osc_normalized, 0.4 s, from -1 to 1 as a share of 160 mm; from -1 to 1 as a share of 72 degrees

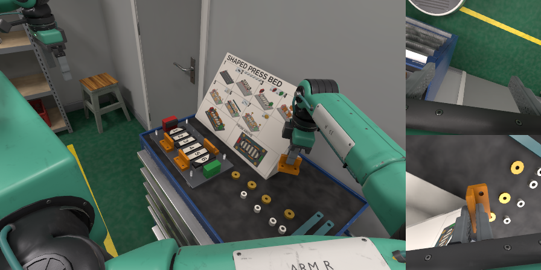R 632 -272 130, -1 -1 -100, -88 -47 1, 8. L 297 379 276, 0 0 -100, 0 100 0, 110. Base. Camera 108 -388 593, 58 50 -64, 69 -73 5

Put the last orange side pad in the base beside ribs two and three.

[-0.134, 0.601, -0.002, 0.008, -0.005, 0.534, 1.00, 0.001, 0.002, -0.001, 0.000, 0.000, 0.000, -1.00, 0.000, 0.000, 0.000]
